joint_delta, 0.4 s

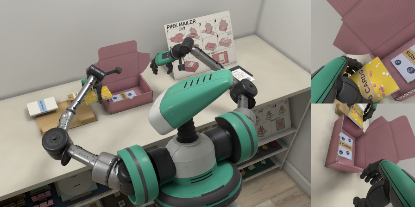R joints 102 47 -53 95 80 -80 -23, 645 -172 942, 30 -17 -94, 50 87 0, 44, tips 15 17 124, 21 76 125, 4 76 125, -13 77 121, -27 79 109. L joints 114 44 -76 95 66 -83 49, 660 165 904, -1 0 -100, -100 0 1, 84, tips 16 3 125, 21 -96 126, 4 -96 125, -13 -96 121, -28 -93 108. Torso joints 90. Base. Camera -506 453 1890, 67 -34 -66, -44 -90 2

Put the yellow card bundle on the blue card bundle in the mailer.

R502500501501501499501500t499500500i500500500r500500500 L528341479404478481556485t499487502i500507501m500503500r500504500l500499499 T499 B500500500
